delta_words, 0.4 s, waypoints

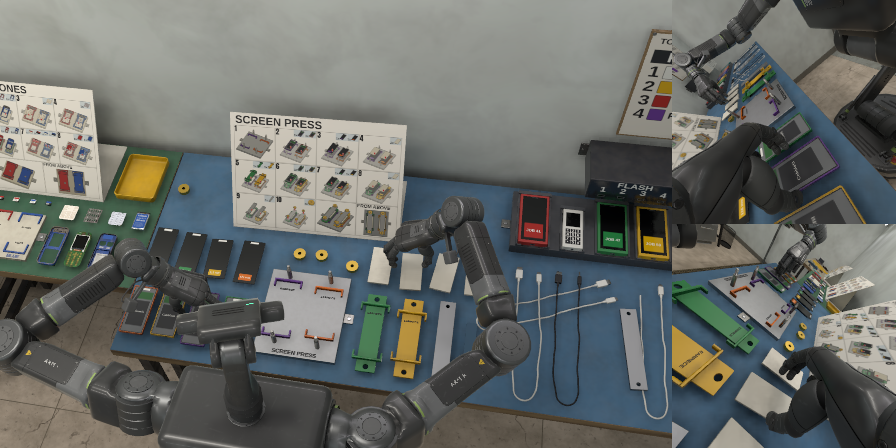R 81 1582 990, -2 100 0, -99 -2 13, 56, tips 15 12 124, 24 82 126, 6 82 125, -10 40 66, -21 39 60. L -413 1594 876, 2 100 0, -98 2 18, 61, tips 15 -9 124, 24 -84 126, 6 -85 125, -10 -40 66, -22 -39 60. Base. Camera 1635, -5 82 57, 100 6 0

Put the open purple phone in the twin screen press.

R right 0 open 1t500499500i500500500m500500500r500500500l500500500 L down 21 tipaway 0 close 1t500500500i500500500m500499500r500500500l500500500 B500500500
